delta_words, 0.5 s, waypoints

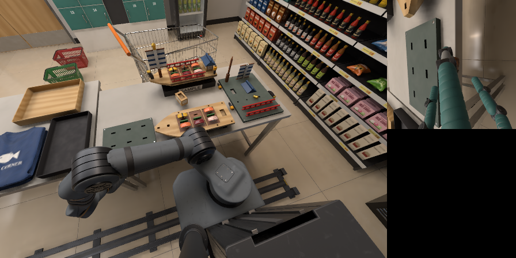R -328 712 253, 12 65 75, 82 37 -45, 89. Base. Camera 728, 0 85 53, 100 0 0

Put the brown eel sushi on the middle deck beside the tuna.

R right 2 down 30 away 3 ccw 1 tipleft 2 B500500500
